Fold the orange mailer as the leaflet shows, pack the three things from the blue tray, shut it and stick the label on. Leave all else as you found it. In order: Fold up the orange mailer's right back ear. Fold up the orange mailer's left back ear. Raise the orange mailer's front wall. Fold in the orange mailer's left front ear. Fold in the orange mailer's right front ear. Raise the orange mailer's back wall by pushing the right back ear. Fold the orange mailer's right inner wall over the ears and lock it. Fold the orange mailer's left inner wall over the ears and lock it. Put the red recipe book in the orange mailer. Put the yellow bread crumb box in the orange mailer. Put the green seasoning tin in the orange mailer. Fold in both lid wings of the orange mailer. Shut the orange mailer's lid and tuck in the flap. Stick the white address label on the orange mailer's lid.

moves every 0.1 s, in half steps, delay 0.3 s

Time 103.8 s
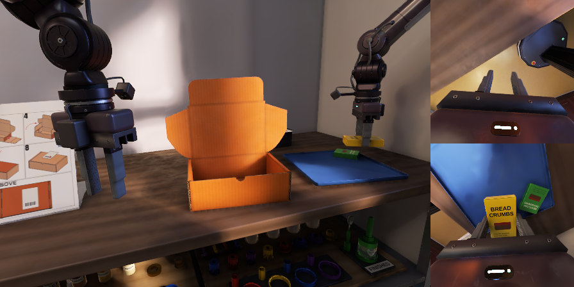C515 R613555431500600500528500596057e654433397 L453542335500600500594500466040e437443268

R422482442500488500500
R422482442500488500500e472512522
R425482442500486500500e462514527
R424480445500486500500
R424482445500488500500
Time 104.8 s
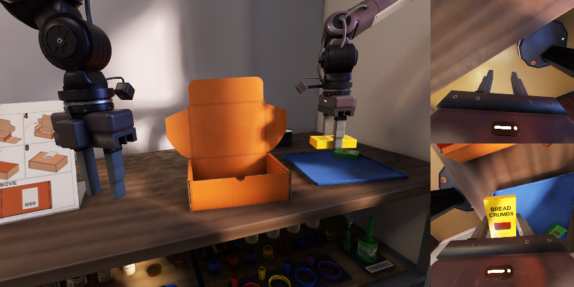C515 R573546402500600500505500600057e639441406 L453542334500600500594500466040e437443268

R405498492500488500500
R405496495500488500500
R405496495
R407498494
R410506494
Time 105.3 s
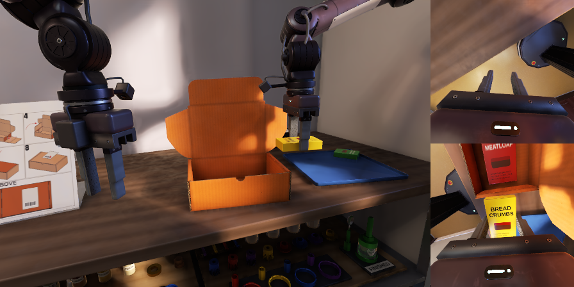C515 R547545396500600500493500600057e614448412 L453542334500600500594500466040e437443268

R416518496
R442548500
R468576502
R490582503
R502574503e477522477
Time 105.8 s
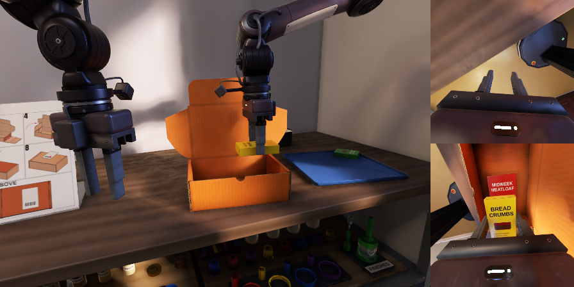C515 R521547395500600499490501600057e589453410 L453542334500600500594500466040e437443268

R507558502
R504540502
R503524500
R503512500501500502510
hold
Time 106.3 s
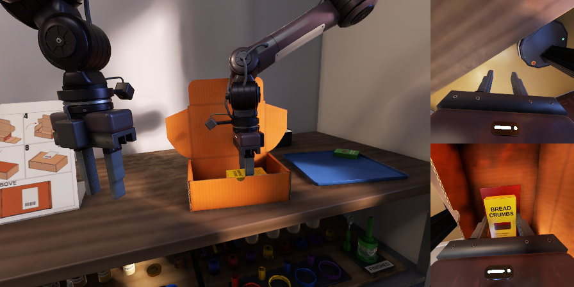C515 R516567396500600499490501600057e581460403 L453542334500600500594500466040e437443268

hold
hold
hold
hold
hold
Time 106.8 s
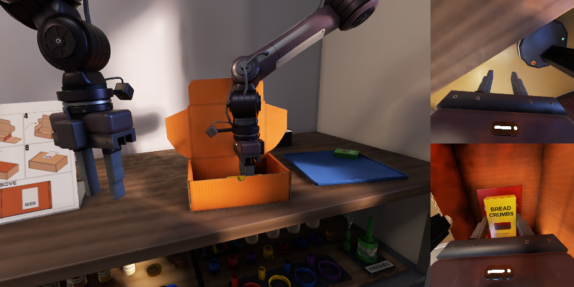C515 R516570396500600500490500599058e580461402 L453542334500600500594500466040e437443268

hold
hold
hold
R506498501
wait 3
R503470500
R503440500
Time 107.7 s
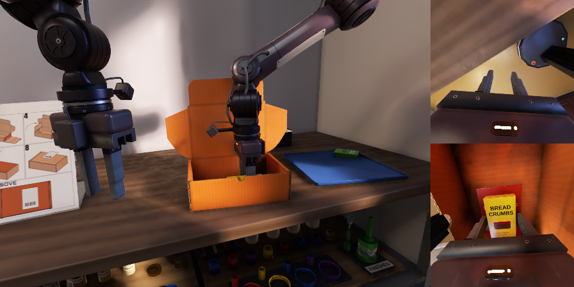C515 R516570396500600500490500599067e580461402 L453542334500600500594500466040e437443268

R503420498
R508414497
R526418500
R548430501e542468528
R572458502
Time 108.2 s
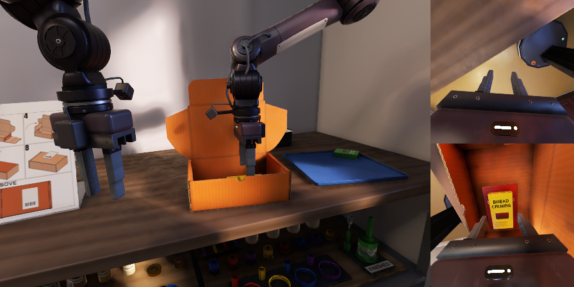C515 R517557396499600500490500599067e584457406 L453542334500600500594500466040e437443268

R591484503499500498506
R597496501
R595500502
R595502502
R595500505
